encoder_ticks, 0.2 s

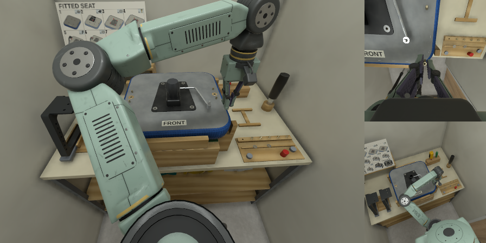R joints -34 114 71 106 61 100 99, 612 -188 1011, 0 0 -100, 3 -100 0, 7. Torso joints 599. Base. Head -4 47. Camera 235 -6 1328, 68 -5 -73, -7 -100 0
1665,3348,2853,3251,2743,3187,3179,7,599,0,0,2048,2003,2582

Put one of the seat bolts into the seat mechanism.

1572,3348,2813,3269,2725,3212,3209,6,599,0,0,2048,2002,2582
